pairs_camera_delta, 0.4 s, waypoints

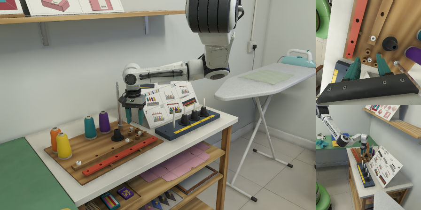R -103 72 1133, 3 93 37, -97 -7 24, 46. Base. Camera 1396, -2 -93 -38

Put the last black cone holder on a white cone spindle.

position x=-89 y=+22 z=+26 rotation rx=+0.1 ry=-0.1 rz=+0.3 | base forward=+0 left=+0 turn_left=+0.0
